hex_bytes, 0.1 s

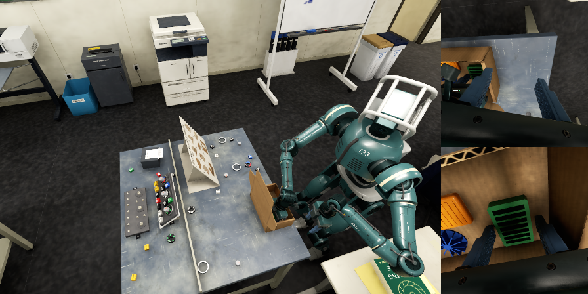R 290 1227 606, -24 97 -7, 27 0 -96, 60. L 442 1085 508, -25 97 0, -1 0 -100, 64. Base. Camera 2009, 1 73 68, 100 -1 0

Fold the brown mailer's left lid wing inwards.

7E980475C80080080074E8008008008008008006A9800800800
